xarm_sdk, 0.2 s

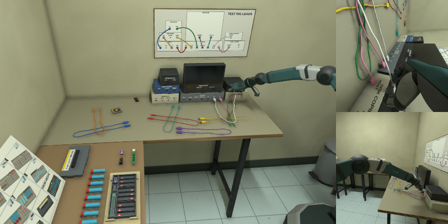R 525 -688 914, -15 -69 -71, 98 -18 -2, 11, tips 18 29 106, 18 65 108, 6 43 74. Base. Camera 1174 758 1633, -11 -85 -51, -99 11 2
arm.set_servo_cartesian([525.3, -687.8, 914.0, -178.2, 45.1, 80.7])
arm.set_gripper_position(93)
arm.move_thumb(17.8, 28.7, 106.0)
arm.move_index(17.8, 65.4, 108.0)
arm.move_middle(6.4, 43.1, 73.7)
base.move(0.0, 0.0, 0.0)

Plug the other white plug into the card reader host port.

arm.set_servo_cartesian([526.4, -687.9, 914.4, -178.2, 45.1, 80.7])
arm.set_gripper_position(56)
arm.move_thumb(17.8, 33.7, 107.0)
arm.move_index(17.8, 60.4, 108.0)
arm.move_middle(6.4, 43.3, 73.3)
